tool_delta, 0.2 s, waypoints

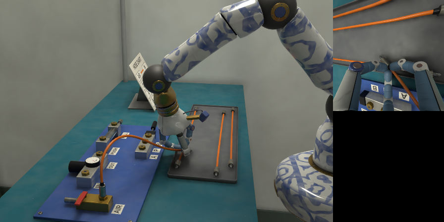R 48 475 997, 28 92 29, -63 40 -67, 6, tips 0 -11 132, 11 5 134, -9 4 134. Base. Camera 497, 0 34 94, 100 0 0

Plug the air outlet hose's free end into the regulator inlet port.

R500500500500500500494t500504498i494497496m507497495 B500500500
